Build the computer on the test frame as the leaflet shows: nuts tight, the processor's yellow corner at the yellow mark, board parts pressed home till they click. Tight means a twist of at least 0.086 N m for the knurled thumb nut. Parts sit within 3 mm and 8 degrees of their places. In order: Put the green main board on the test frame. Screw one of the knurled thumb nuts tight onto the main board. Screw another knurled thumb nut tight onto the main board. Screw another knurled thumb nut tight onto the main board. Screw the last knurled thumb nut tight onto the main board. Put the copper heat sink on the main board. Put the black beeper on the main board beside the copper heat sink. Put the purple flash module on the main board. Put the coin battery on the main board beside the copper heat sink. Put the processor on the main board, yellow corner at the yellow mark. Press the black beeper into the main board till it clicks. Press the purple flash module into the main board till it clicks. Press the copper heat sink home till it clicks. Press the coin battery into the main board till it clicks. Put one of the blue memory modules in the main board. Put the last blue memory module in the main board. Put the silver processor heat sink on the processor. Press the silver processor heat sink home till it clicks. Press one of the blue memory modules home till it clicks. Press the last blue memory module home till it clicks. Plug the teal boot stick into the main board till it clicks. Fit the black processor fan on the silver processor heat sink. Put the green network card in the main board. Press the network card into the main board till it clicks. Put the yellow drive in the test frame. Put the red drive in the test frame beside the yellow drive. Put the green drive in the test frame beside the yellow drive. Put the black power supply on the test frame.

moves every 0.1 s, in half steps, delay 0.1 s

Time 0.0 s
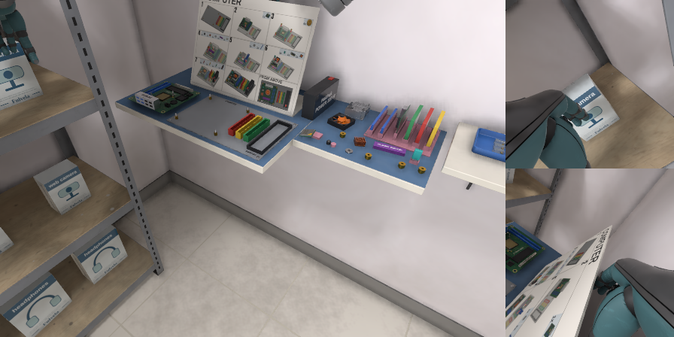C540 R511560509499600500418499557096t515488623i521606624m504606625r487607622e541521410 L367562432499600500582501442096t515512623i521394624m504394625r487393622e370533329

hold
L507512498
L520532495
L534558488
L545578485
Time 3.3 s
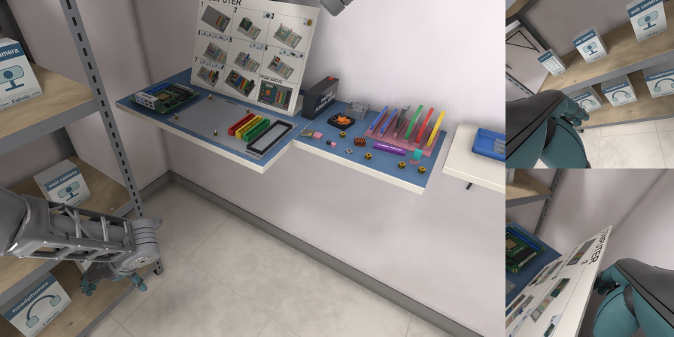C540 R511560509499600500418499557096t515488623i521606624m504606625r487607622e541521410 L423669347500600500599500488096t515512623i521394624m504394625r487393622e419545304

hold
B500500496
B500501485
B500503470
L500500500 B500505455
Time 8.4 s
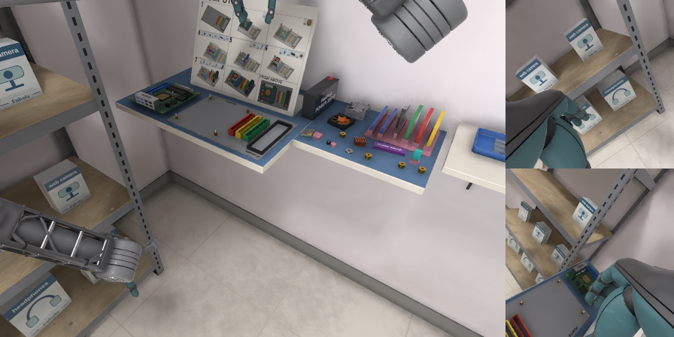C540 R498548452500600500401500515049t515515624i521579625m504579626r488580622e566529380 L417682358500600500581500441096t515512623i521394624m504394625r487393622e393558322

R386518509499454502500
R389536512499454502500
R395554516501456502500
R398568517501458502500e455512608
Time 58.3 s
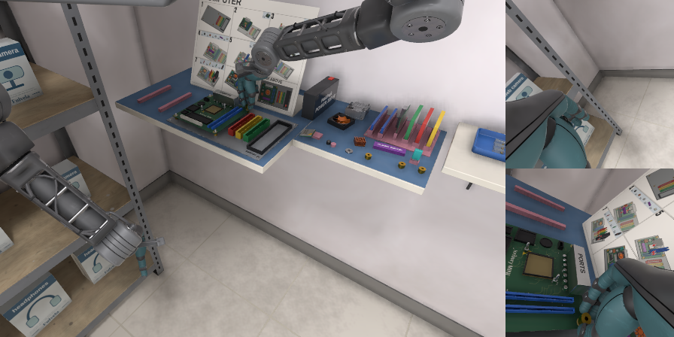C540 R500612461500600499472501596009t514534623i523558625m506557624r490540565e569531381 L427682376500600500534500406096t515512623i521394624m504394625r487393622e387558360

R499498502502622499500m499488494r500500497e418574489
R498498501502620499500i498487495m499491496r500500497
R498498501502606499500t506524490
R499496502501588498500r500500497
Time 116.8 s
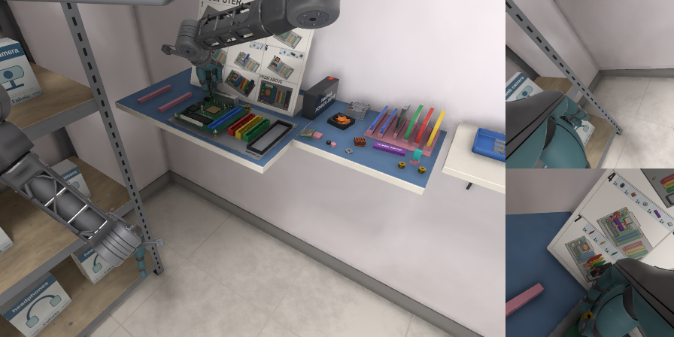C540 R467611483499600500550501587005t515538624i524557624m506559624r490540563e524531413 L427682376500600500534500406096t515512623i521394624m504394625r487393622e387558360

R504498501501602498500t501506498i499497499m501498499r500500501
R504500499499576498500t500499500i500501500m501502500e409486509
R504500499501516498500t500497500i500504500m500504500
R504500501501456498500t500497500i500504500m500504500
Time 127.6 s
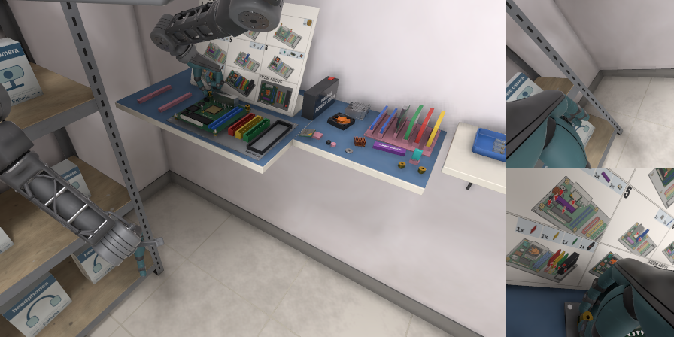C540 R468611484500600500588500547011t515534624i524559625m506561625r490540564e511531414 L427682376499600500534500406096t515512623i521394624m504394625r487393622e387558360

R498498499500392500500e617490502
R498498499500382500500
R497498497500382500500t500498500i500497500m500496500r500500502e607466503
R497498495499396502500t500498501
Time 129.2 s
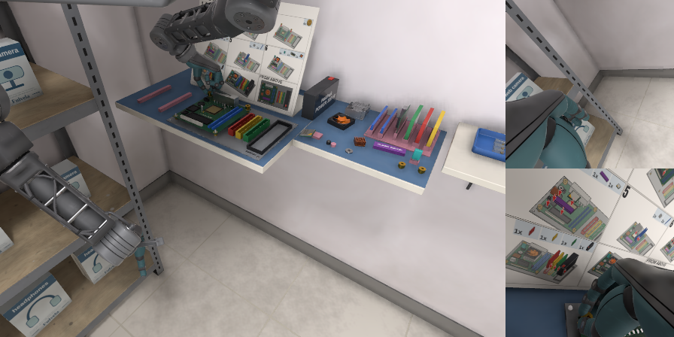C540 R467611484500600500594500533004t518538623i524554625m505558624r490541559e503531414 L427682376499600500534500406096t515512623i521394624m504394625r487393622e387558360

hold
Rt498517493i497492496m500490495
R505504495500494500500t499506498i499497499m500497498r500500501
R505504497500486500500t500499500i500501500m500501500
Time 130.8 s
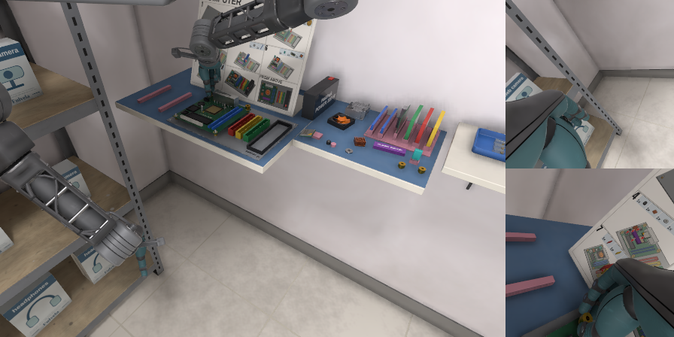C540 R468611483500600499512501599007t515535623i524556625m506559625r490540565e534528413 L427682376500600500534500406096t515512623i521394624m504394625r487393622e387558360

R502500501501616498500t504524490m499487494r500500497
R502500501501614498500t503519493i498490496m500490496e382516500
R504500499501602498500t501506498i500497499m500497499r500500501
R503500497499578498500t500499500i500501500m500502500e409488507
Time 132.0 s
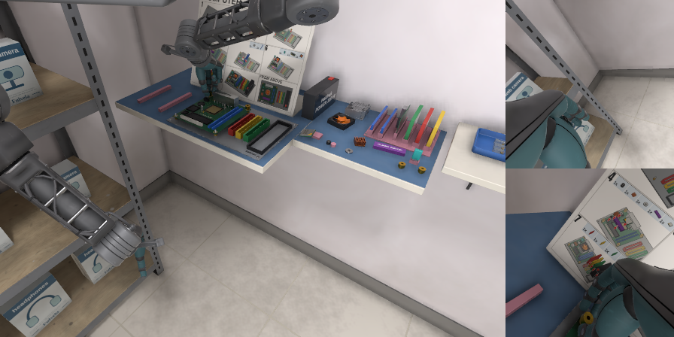C540 R468612483501600499513500599013t515533624i524560625m506561625r490540565e537525415 L427682376500600500534500406096t515512623i521394624m504394625r487393622e387558360

R496498499501480502500t500501500i499499500m500498499
R499500498499542502500t501510496i499496498m499495497r500500498
R500502500498586499500t501516494i499493497m499493496r500500497e439532496
R502502501500608500500t502518493i499492496m499490495
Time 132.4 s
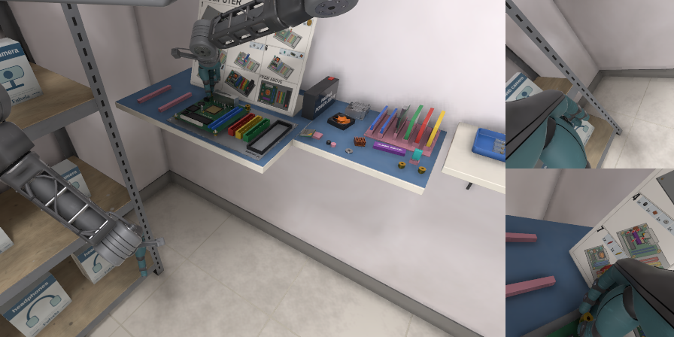C540 R467611483500600500512500599008t515536624i523557625m506561626r490540565e534527414 L427682376500600500534500406096t515512623i521394624m504394625r487393622e387558360

R503500503501618498500t502518493i498491496m500488494r500500497e391528498
R504500501501616498500t501514495i498494498m500491496
R504500499499602498500t499505499i499499500m500497499r500500501
R505500497499576498500t499499500i501502501m499502501
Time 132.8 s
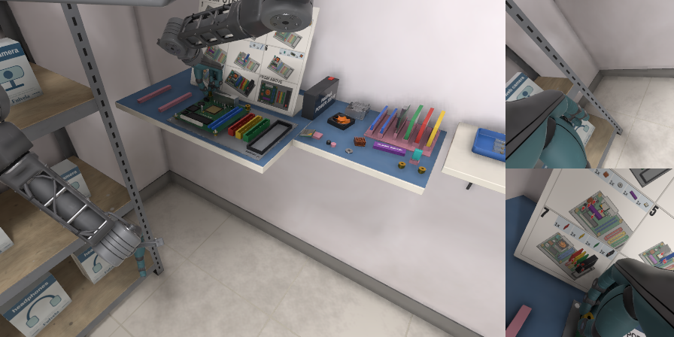C540 R467611484499600500580501560006t517537623i523556624m506559625r490540562e511531414 L427682376499600500534500406096t515512623i521394624m504394625r487393622e387558360

R505500497501518498500t499497500i501504500m500504500
R503500497501456498500m500504500e555502502
R502502499500412500500t499498500
R500500500500390500500m500501500e621486503
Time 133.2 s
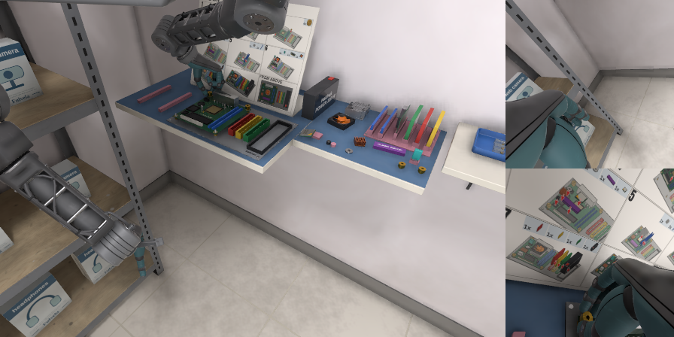C540 R468611483500600500581500559014t516533624i524560625m506563625r490540564e516531414 L427682376500600500534500406096t515512623i521394624m504394625r487393622e387558360

R498498499500380500500
R499498496500380500500t499503501i499498501m500495500r500500502e609464504
R497498495499394502500t499501501
R497498495499420502500t499498500i500497500
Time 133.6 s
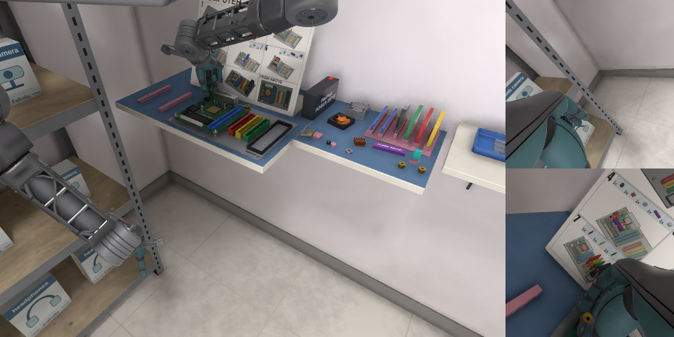C540 R468612483501600500514500599012t515533624i524560625m506562625r490540565e537525415 L427682376500600500534500406096t515512623i521394624m504394625r487393622e387558360

R497498497499480502500t500505498i500499499m500499499e516490500
R498500499499540502500t501515495i499494498m500495497r500500498
R498502499499584502500t503524491i498490496m500491495r500500497e441532495
R499500502500606500500t504527489i498488496m500488495
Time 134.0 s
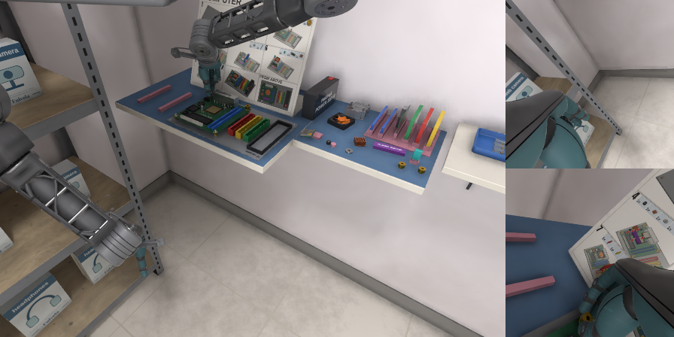C540 R468611483500600499512501599007t514536623i524557625m506559624r490540565e534527414 L427682376500600500534500406096t515512623i521394624m504394625r487393622e387558360

R501500502501616498500t504525489m499488494r500500497
R503500503501616498500t503519493i498492497m499491496e380518499
R504502501501602498500t501506498i499498499m500497499r500500501
R504502499501576498500t500499500i500502500m501502500
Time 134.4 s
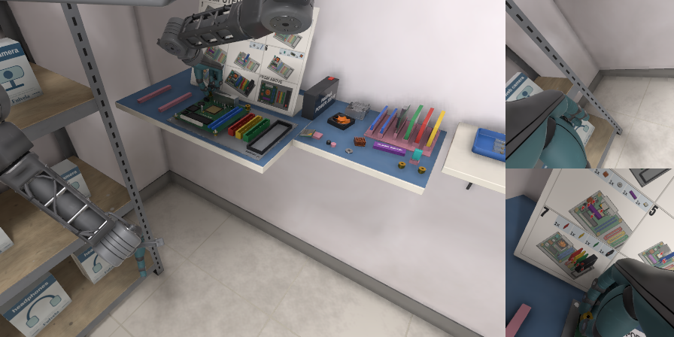C540 R467611483499600500580501560006t514537624i524556625m505559624r490540562e511531414 L427682376499600500534500406096t515512623i521394624m504394625r487393622e387558360

R504500499501518498500t500497500i500504500m501504500
R502500499501456498500
R502500499500412500500m500502500e603498502
R500500500500392500500m499500500
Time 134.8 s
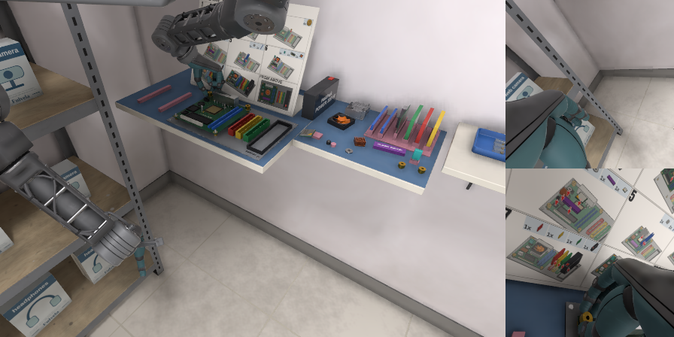C540 R468612483500600500580500559013t514533624i524560625m507562624r490540564e517531414 L427682376500600500534500406096t515512623i521394624m504394625r487393622e387558360

R498498499500382500500m500499500e617474504
R497498497500382500500t500499500i500497501m500497501r500500502
R497498495499396502500e583462505
R495498497499420502500m500496501
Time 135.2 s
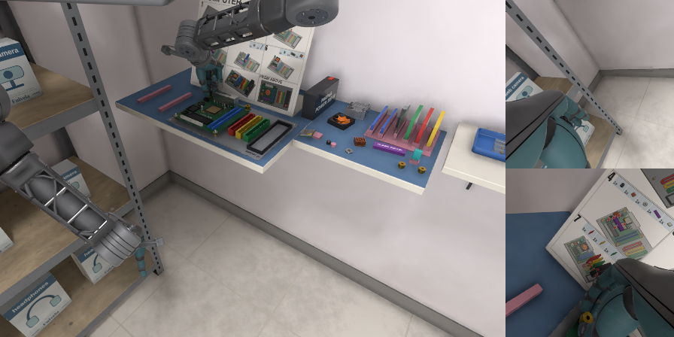C540 R468612483501600500513500599013t515533624i524559625m506561625r490540565e537525414 L427682376500600500534500406096t515512623i521394624m504394625r487393622e387558360

R496498499499480502500t501502500i499499499m500499499
R496500499499542502500t502511498i499495498m500496498r500500499
R498502499499588502500t503520493i498491496m499492495r500500497e439534494
R500500500500608500500t503525490i498487495m499488494
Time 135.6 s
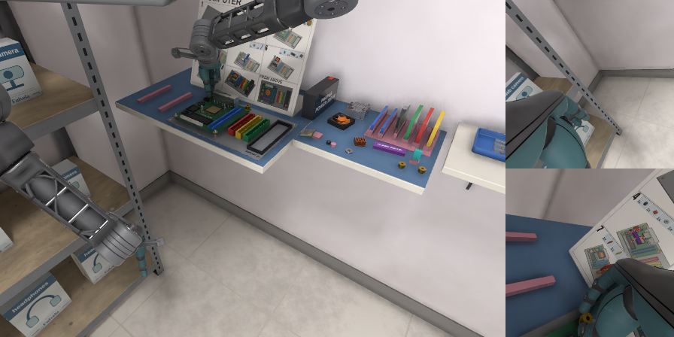C540 R468612483500600500512500599008t515536624i524557625m506560625r490540565e534528414 L427682376500600500534500406096t515512623i521394624m504394625r487393622e387558360

R501500502501616498500m499487494r500500497
R503500503501616498500i497488495r500500497e380516499
R504500501501602498500t503523490
R504500499501582498500r500500497e403486506
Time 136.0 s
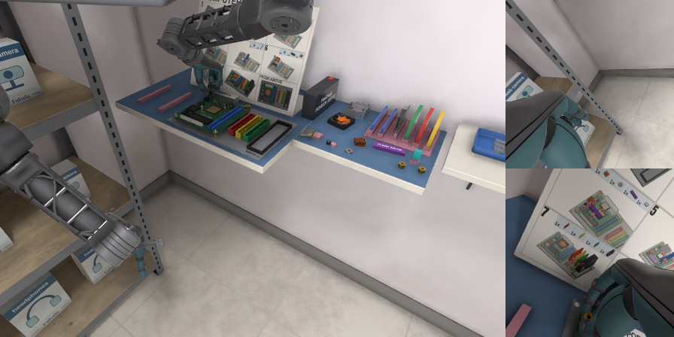C540 R467612484499600500580501560005t515537623i524556624m506558624r490541561e511532414 L427682376499600500534500406096t515512623i521394624m504394625r487393622e387558360

R503500497501548498500r500501497
hold
R505500497498502499500
Ri498487495r500501498
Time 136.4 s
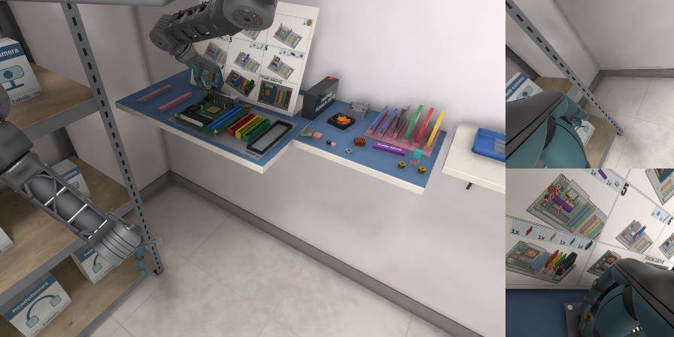C540 R467611484500600501594500533005t515537623i523556625m505558624r490541558e503530414 L427682376500600500534500406096t515512623i521394624m504394625r487393622e387558360

hold
Rt502518493i498490496m500492496
R503500497500494500500t500506498i498497499m500497499r500500501
R503500497500486500500t500499500i499501500m500501500
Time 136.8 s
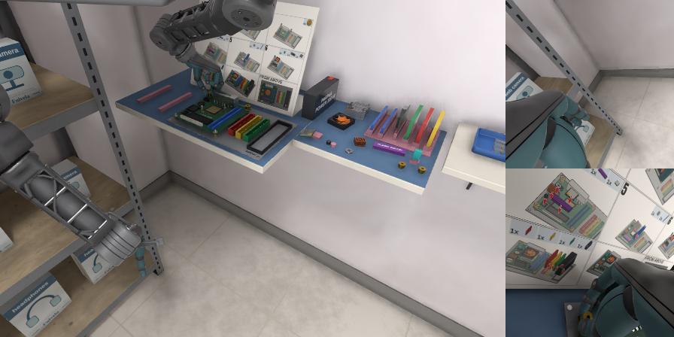C540 R468611484500600500594500533005t516537623i524556625m506558624r490542556e503530414 L427682376500600500534500406096t515512623i521394624m504394625r487393622e387558360

R503502497500464500500t500497500i499503500m500503500r500499501
R502502499500440500500t499497500i500504500m500504500e574504503
R502500501500412500500
R500498500500392500500m500501500
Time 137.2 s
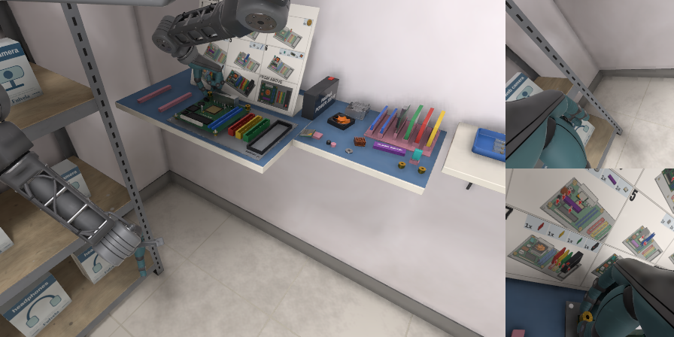C540 R468612483500600500580500560013t516533624i523560625m506561625r490541557e517530414 L427682376500600500534500406096t515512623i521394624m504394625r487393622e387558360

R499500498500384500500t500499500e615476503
R497498497500384500500t500503501i500496501m501496501r500499509
R495498497499396502500i500496500e583460505
R497498495499418502500i500496500m501496501
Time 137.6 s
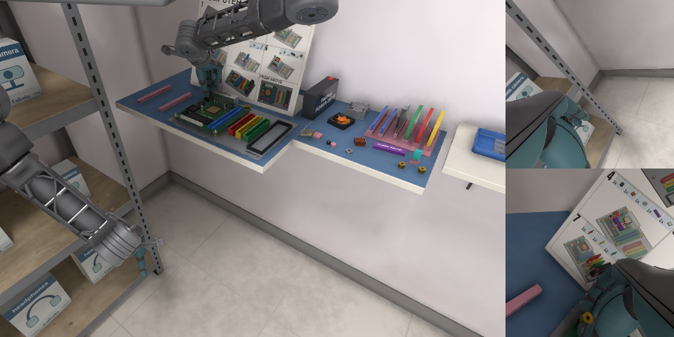C540 R468611483501600500514500599012t515533624i524560626m506560625r490540562e537525415 L427682376500600500534500406096t515512623i521394624m504394625r487393622e387558360

R499500496499478502500t500504499i500497499m500498499r500500502
R499500498499542502500t501515494i499493497m499493496r500500498
R498502499499586502500t502524490i497488495m499489494r500500497e439534496
R499500502500606500500t503524489i497488495m499487493r500500497
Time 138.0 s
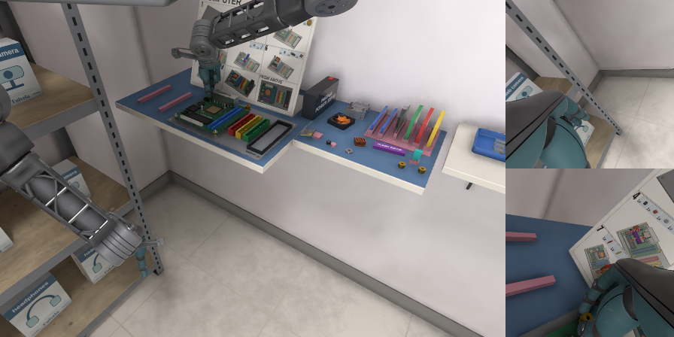C540 R468612483500600499512501599007t515536624i524556625m506560625r490540565e534527414 L427682376500600500534500406096t515512623i521394624m504394625r487393622e387558360

R501500502501616498500t503523490r500500497
R504500501501616498500t501518493i499492497m500489495e380518499
R504500499501602498500t499505499i500498500m500496499r500500501
R505500497499576498500t498498500i500502500m500501500
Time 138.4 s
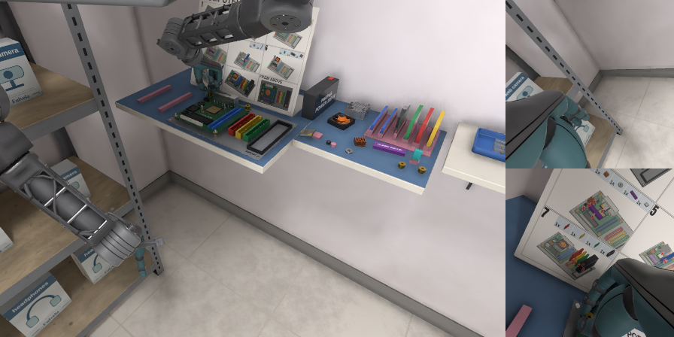C540 R467611484499600500580501560004t518538623i523555624m506559625r490540562e511531414 L427682376499600500534500406096t515512623i521394624m504394625r487393622e387558360

R503500497499516498500t498496500i500504500m500504500
R503502497501456498500t498496500i500504500m500504500
R505500497500412500500e605500503
R501500498500390500500
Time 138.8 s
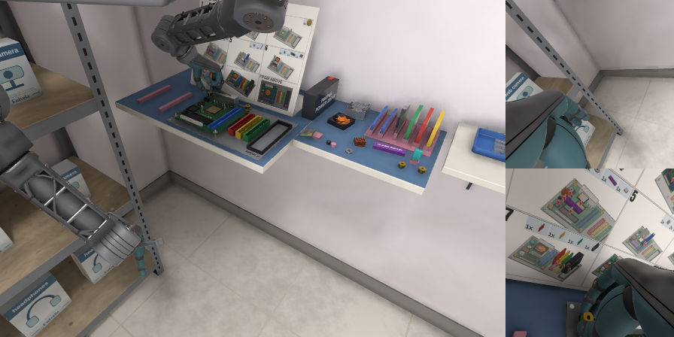C540 R468612483500600500581500559013t516533624i524559625m506563625r490540564e516531414 L427682376500600500534500406096t515512623i521394624m504394625r487393622e387558360

R498498499500380500500i499501500e619474504
R497498497499382502500t499504501i500497501m500495500r500500503
R497498495499394502500e586460504
R497498495501418502500m500494500r500500502
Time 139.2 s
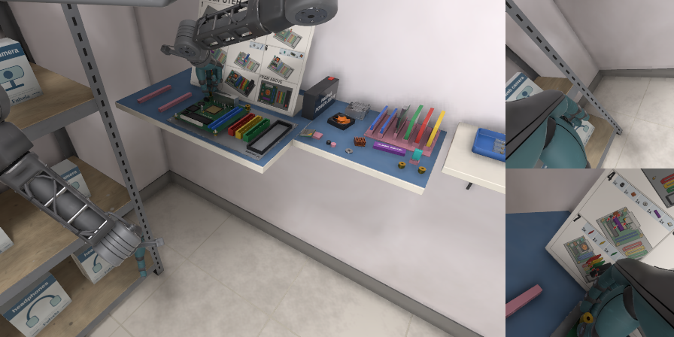C540 R468612483501600499514500599012t515533625i524559626m506562626r490540565e537525415 L427682376500600500534500406096t515512623i521394624m504394625r487393622e387558360

R497498497499478502500t500505498i500498499m500498499
R499500498499540502500t501515494i499494497m500494496r500500497
R498500499500586500500t501514494e439532496
R499500502500606500500r500500497
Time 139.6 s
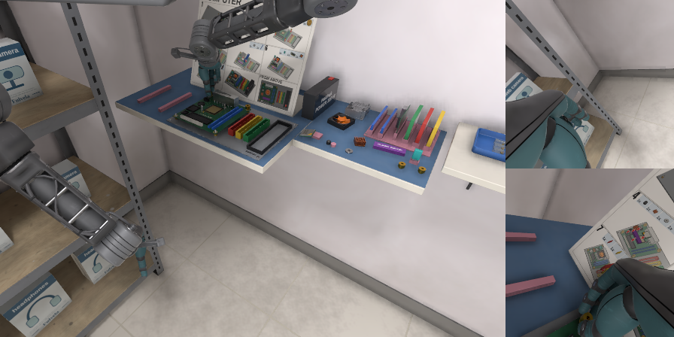C540 R468612483500600499513501599007t514537624i524557625m506560625r490540565e534527414 L427682376500600500534500406096t515512623i521394624m504394625r487393622e387558360

R501498504501616498500t503518492i498491496m499490495r500500497
R501498502501614498500t503517494i498492497m499491496r500500498e382516500
R502498501501602498500t501506498i499498499m500497499r500500501
R504498499501576498500t500498500i500502500m501502500
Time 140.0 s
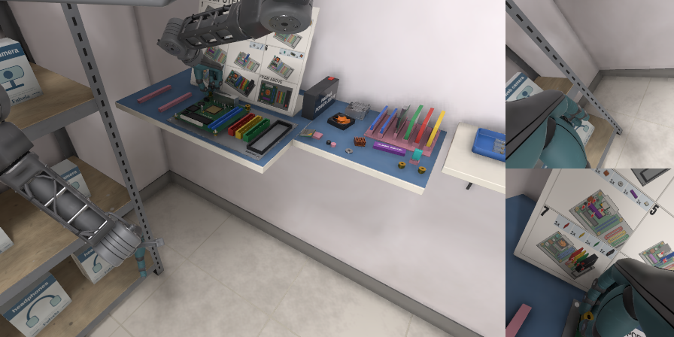C540 R467612484499600500580501560006t515537623i524556625m506559624r490540562e511531414 L427682376500600500534500406096t515512623i521394624m504394625r487393622e387558360

R502500499501518498500t500497500i500504500m501504500
R502500501501456498500t500497500i500504500m500505500
R502500499500412500500e605498503
R500498500500392500500m500501500
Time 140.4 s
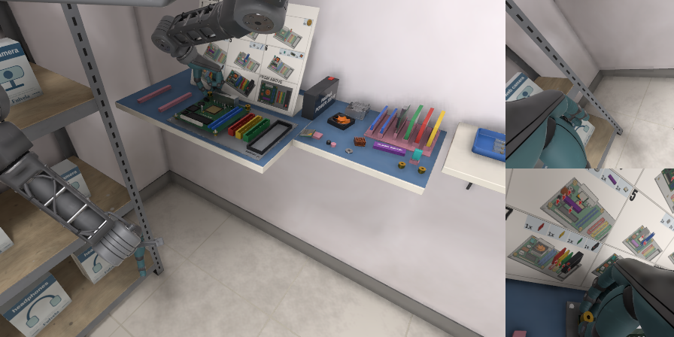C540 R468612483500600500580500560014t515533624i524560625m507564624r490540563e516531414 L427682376500600500534500406096t515512623i521394624m504394625r487393622e387558360

R499498498500384500500t500499500m500499500
R497498497499384502500t500498501i500497501m500496501r500500503e605466503
R497500495499396502500
R499498498499420502500i500496500m500496500r500500502
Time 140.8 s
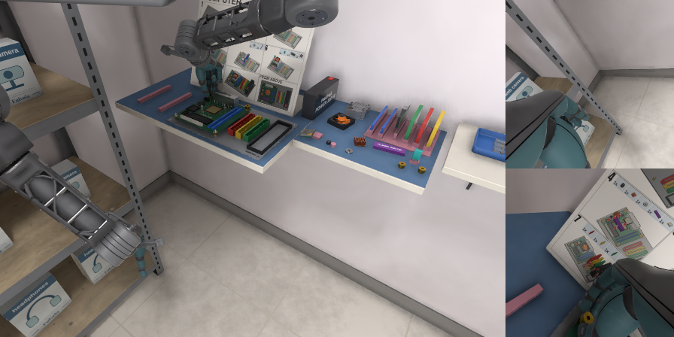C540 R468612483501600500513500599015t515531624i524560626m507562625r490540565e537525414 L427682376500600500534500406096t515512623i521394624m504394625r487393622e387558360

R496500499499482502500t501502500i500498500m500499500e512492501
R498500501499544502500t501509498i499496498m500496498r500500499
R498502501500588500500t502518494i498492496m499492496r500500497e437534496
R502500501500608500500t503525490i497488495m499488494
